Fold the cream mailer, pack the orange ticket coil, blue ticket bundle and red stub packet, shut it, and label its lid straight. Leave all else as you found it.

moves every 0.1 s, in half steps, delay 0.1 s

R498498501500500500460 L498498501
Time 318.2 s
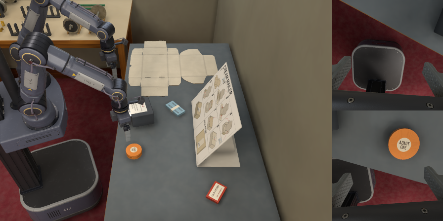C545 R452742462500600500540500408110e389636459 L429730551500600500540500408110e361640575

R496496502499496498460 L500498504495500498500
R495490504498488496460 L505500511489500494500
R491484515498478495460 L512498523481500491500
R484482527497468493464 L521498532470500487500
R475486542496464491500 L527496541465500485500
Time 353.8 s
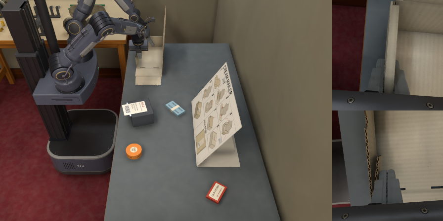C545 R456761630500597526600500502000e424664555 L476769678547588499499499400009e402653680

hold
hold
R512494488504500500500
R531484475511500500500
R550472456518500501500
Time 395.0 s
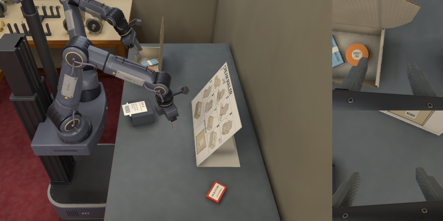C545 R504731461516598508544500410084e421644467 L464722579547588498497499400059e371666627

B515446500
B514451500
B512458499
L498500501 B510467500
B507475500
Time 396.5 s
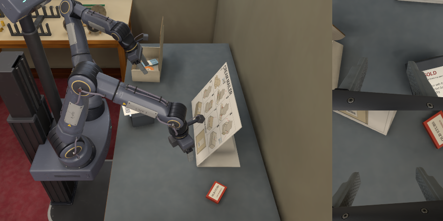C545 R518734427518598511550501414084e434646431 L473722548547588498497499400059e381666593

R576552435510472489500
R578554434510470489500
R578554434508470488500
R575558438508470488500
R568564446510472487500
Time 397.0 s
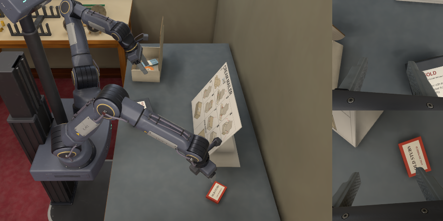C545 R537748411521595524571502429084e454659420 L474722548547588498497499400059e381666593

R559574452510470489500
R540568467509474490500
R521558484507480490500e532558475
R507530497504490494500
R500510500
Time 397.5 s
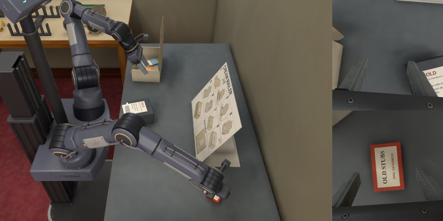C545 R548765402522591536585500447084e468679408 L473722547547588498497499400059e381666593

hold
hold
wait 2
R498498501
R499498503
hold
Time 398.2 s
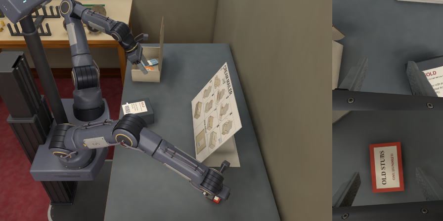C545 R548765402523591536585500447084e469680408 L473722548547588498497499400059e381666593

hold
hold
R499504503500500500493
R502512505
R504520509
R505524511
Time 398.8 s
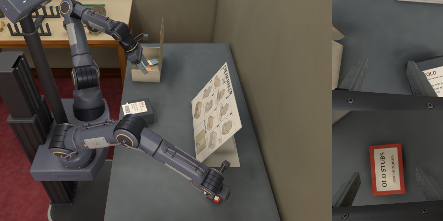C545 R549767403523591536585500447079e469681408 L473722548547588498497499400059e381666593

R502522510
R501516508
hold
hold
hold
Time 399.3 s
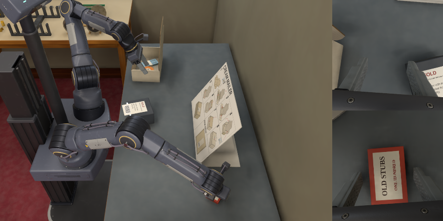C545 R550771405522591536585500447077e471683408 L474722548547588498497499400059e381666593

R500498500500500500474
hold
hold
R497498499
hold
hold
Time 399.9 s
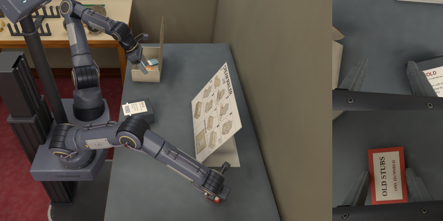C545 R550771405522591536585500447054e471683408 L473722548547588498497499400059e381666593

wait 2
R496476500
R489452500
R471426500
R453416499
R437412497
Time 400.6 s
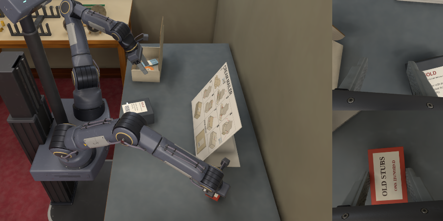C545 R549765405523591536585500447054e467677409 L474722548547588498497499400059e381666593

R431420498
R438434499
R457452502
R477474502
R491490500
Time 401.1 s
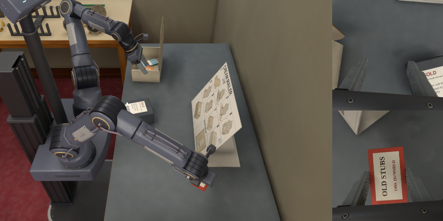C545 R533745404523591536584500446054e452661409 L473722548547588498497499400059e381666593

hold
hold
hold
hold
B499502500
B497507499
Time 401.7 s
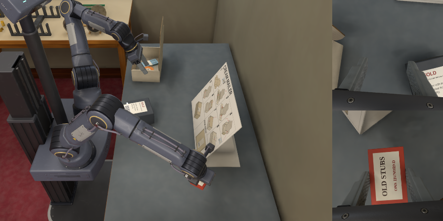C545 R532743404522591536585500447054e451660409 L474722548547588498497499400059e381666593

B494515499
B491524498
B487532497
B484539496
B481546496
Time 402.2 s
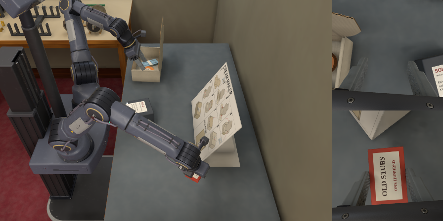C545 R527744414523591536584500446054e447660417 L469722558547588498496499400059e378666602

B479552496
R499498503 B477558495
B476562495
B474566494
B473569494
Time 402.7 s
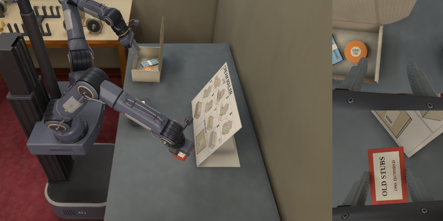C545 R516744437523591536583500445054e435660443 L460722581547588497495499400059e369666629

B472570494
B472571494
B472569494
B473566494
B474563495
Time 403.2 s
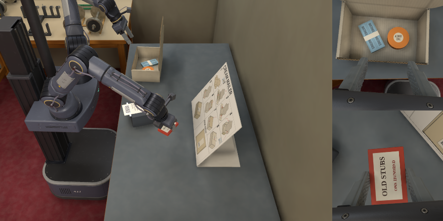C545 R501743470524591535582500443054e420660478 L448722615547588496493499400059e358666664

B476560495
B478557495
B481550496
B483544496
B485536497
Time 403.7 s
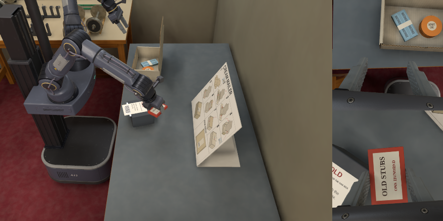C545 R487743500525591534581500442054e408660507 L437722647547588495491499400059e349666695

B488528498
B491521498
B495512499
hold
hold
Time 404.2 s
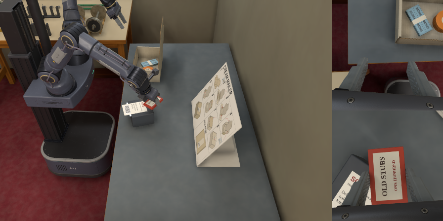C545 R482743511525591534581500441054e402660520 L433722658547588494490499401059e345666709

hold
hold
hold
R495486518500502500500
R490476542501502502500
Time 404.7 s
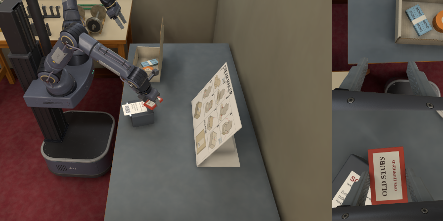C545 R482743511525591534581500441054e402660520 L433722657547588495490499401059e345666709

R483478575501504502500
R477490600501504502500
R471500616501504502500
R467506613501504502500
R466510614501504502500
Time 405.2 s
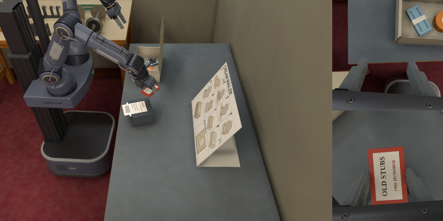C545 R478741533525591534579502438054e395653527 L433722657547588495490499400059e345666709

R465510612501504502500e477478541
R464506615501504502500e478480545
R463504613501504502500e478482543
R467500613500506500500e480486544
R474496613500506500500e484488549
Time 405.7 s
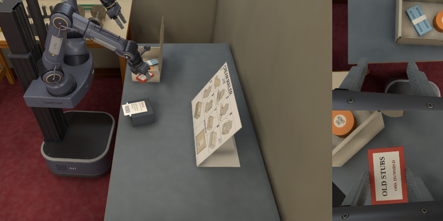C545 R469743562525591533576503435054e389648538 L434722657547588495490499400059e345666709

R481492614500506500500e490492555
R489492617500506500500
R498492619499506498500
R506494620501506497500
R508498617501506497500
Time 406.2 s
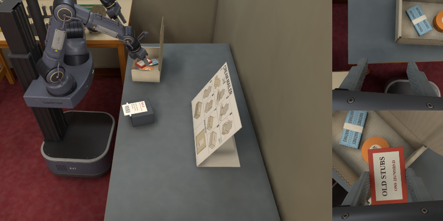C545 R466742592527591531572502431054e387646553 L434722657547588495490499400059e345666709

R511500618
R513504617499506498500e510528592
R515510612499506498500e506532592
R512514591500506496500
R509516564500506496500
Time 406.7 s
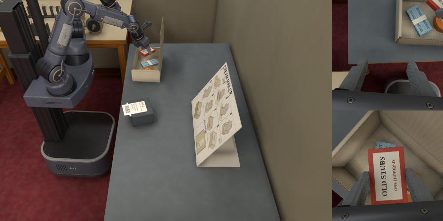C545 R470743622530591529568501427054e389652574 L434722658547588495490499400059e345666709

R503510531
R500502509
hold
hold
hold
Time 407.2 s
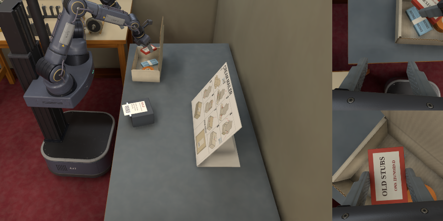C545 R471745628532591528567500426054e390655581 L434722657547588495490499401059e345666709

hold
R498498496
hold
R498498496
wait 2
R500518496
R499540494500498500500
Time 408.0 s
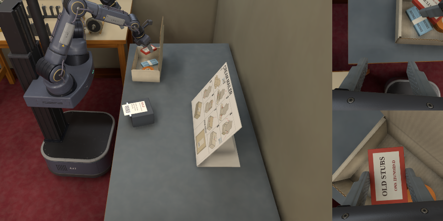C545 R471745628532591528567500426054e390655581 L434722658547588495490499401059e345666709

R499566494
R498578496
R497572497
R497554497
R499534498
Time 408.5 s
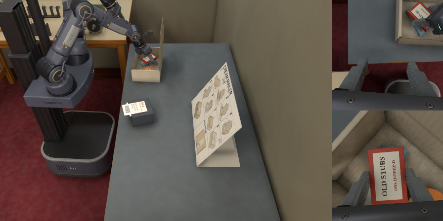C545 R471762627531591528567500426054e397660583 L434722658547588495490499401059e345666709

R499522498500500500513
R497510499
hold
hold
hold
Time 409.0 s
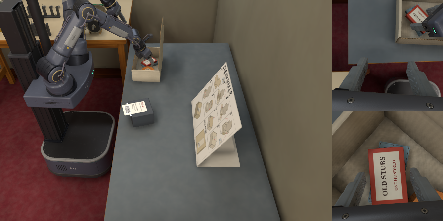C545 R471767627531591528567500426067e399663583 L433722658547588495490499401059e345666709

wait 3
R499472498 L511498491504506500528
R499442498 L524496480509514500500
R499410498 L545494454512524501500
R499400494502498499521e461464480 L558492433513530501500
R495412469507490497500 L567490424512534503500
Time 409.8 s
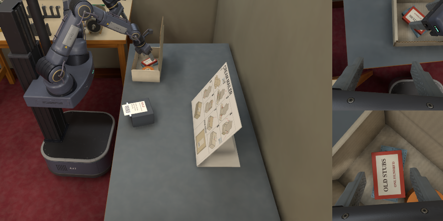C545 R471759627531591528567500426067e395659581 L437722655546589495484503401072e350659703

R491436441511480495500 L568486428511534504500
R488456414513476494500 L571478444508534503500
R486462401513476494500 L573472463508536503500e538452345
R482466392511478495500 L577472490504538505500
R482472392509480496500 L575476510502538505500
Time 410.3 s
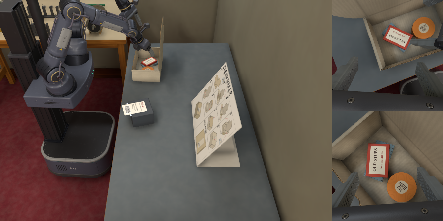C545 R470740611530586541578503438088e391649559 L457718638540591490452512413087e362641666

R485474388509480496500 L570476530500540504500
R486474390509480496500e478496416 L564478539498540505500
R494474389511478495500e483502429 L560482552496540506500
R504474391511476495500 L558486555496538506500
R525472399513472494500 L553492555495538504500
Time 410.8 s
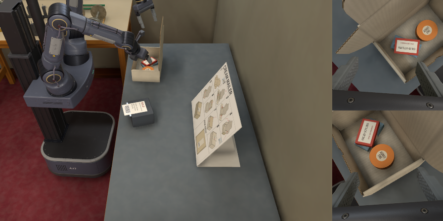C545 R466733583525581553588504453088e386647534 L475713645529593478425508434087e381642655

R548466411513468494500 L549496550495538504500
R574464441514466496500 L543502542493538503500
R593464467514466496500 L539508533493538503500
R576478499514472496500 L532512523493536503500
R550492513512478497500 L526514515491536504500
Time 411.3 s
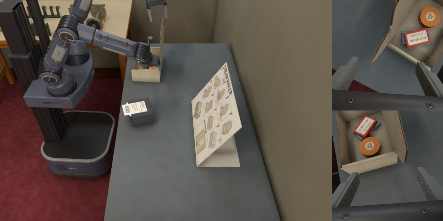C545 R481725564511573567598504479088e400656526 L487712657515593465407501462087e402652658

R520500515506488499500 L518516505488536503500
L510520498487538501500
R499498503 L504518494489530500500
R498498501500500500500 L500512491494522501500
L498506495496512500500
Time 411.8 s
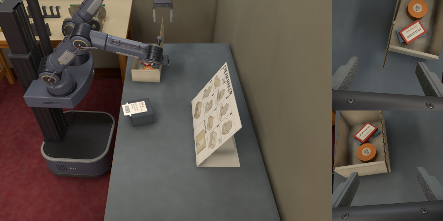C545 R488724565505569572599504490088e408664526 L492717658500589454400497493087e416664663

hold
hold
hold
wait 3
R496500502
hold
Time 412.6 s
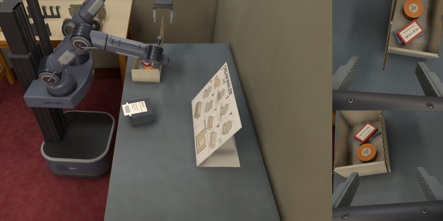C545 R488724566505569572599504490088e409664526 L492718657498588453400497499087e418666664

R498498501
hold
hold
R498510514 L500514491502502499500
R498524529499502498460 L502532484502504499460
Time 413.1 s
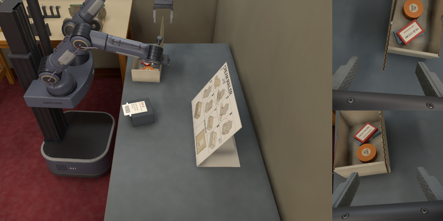C545 R488725566505569572599504490088e409664526 L492718657498588453400497499087e418666664

R497536543499502498460 L500548476501502502460e510506483
R496538545500504500460 L498552475500500500460e507504482
R497534538 L496544477e504500485
R497524528502502499460 L495530485502498499460
R498510514501502497460 L496514491502498499461
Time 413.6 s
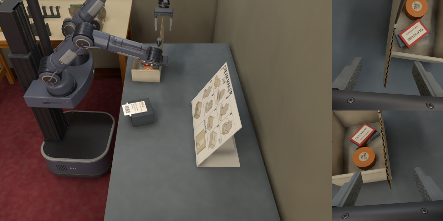C545 R488733575506570572599504488071e410664529 L493729652497588453400497500069e419666660

R498502505499502498473 L496504495500500500500
hold
R499500498500500500460 L498498501500500500470
R499500498500500500462
hold
